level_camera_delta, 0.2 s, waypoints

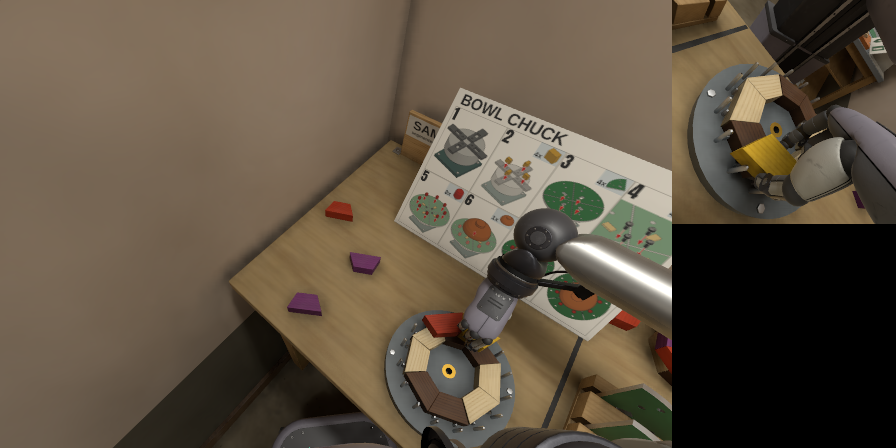R 228 528 157, 6 100 5, -65 8 -76, 16, tips 13 19 104, 13 58 106, 5 38 52, -8 36 47. Base. Head -6 54. Camera 1446, 0 81 58, 100 0 0

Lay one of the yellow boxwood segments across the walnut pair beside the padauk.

R500499500500500500498t500500500i500500500m500500500r500500500 B500500500 E500500
